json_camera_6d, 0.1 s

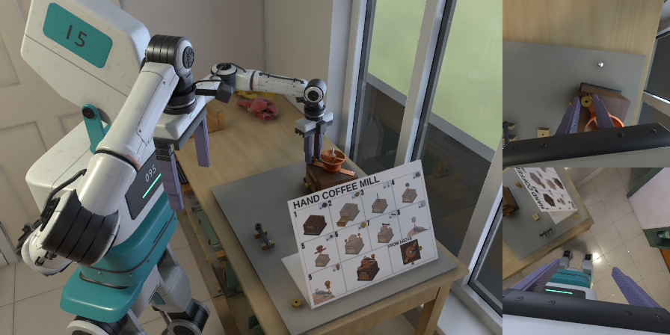R -119 27 840, 4 80 60, -28 58 -76, 128. L 216 -35 1500, 5 80 60, 80 -39 46, 30. Base. Camera 1001, -4 -80 -60
{"right": {"position": [-0.119, 0.027, 0.840], "rotation": [0.959, 0.135, -0.251, -0.282, 0.583, -0.762], "gripper": 0.128}, "left": {"position": [0.216, -0.035, 1.500], "rotation": [-0.601, -0.453, 0.659, 0.798, -0.393, 0.457], "gripper": 0.030}, "base": [0.000, 0.000, 0.000]}

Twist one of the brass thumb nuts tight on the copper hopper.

{"right": {"position": [-0.119, 0.027, 0.840], "rotation": [0.958, 0.135, -0.251, -0.282, 0.583, -0.762], "gripper": 0.128}, "left": {"position": [0.216, -0.035, 1.499], "rotation": [-0.599, -0.453, 0.660, 0.799, -0.392, 0.456], "gripper": 0.015}, "base": [0.000, 0.000, 0.000]}
